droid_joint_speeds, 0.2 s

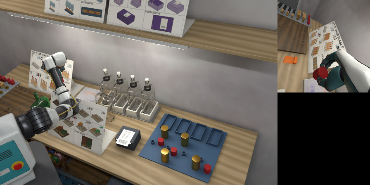R joints 43 31 87 31 -92 -2, 582 -422 274, 0 0 -100, 100 2 0, 27, tips 14 25 124, 24 67 126, 6 68 125, -10 43 56, -22 42 51. Torso joints 380. Base. Camera -962 -173 1328, 67 -36 -65, -53 -85 -8

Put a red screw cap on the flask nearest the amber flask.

[0.00, 0.00, -0.01, 0.00, 0.01, 0.00, 0.87, 0.000, 0.000, 0.000, 0.000, 0.000, 0.000, 0.000, 0.000, 0.000, 0.000, 0.000, 0.000, 0.000, 0.000, 0.000, 0.001, 0.000, 0.000, 0.00]
